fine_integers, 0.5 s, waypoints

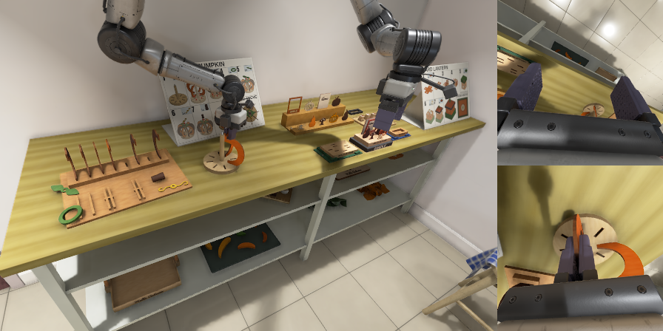R -13 -12 87, -1 0 -100, 94 35 0, 4. L 413 164 280, 5 -4 -100, 12 -99 4, 94. Base. Camera 612 -541 555, -57 58 -59, 67 74 7
-1254,-1208,8686,-17902,-25761,40,352,41323,16429,27957,30955,1836,704,9400,0,0,0

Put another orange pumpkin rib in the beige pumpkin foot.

-1310,-1185,8762,-18040,-25735,-54,2052,41304,16418,28066,30956,1836,704,9400,-2,1,0
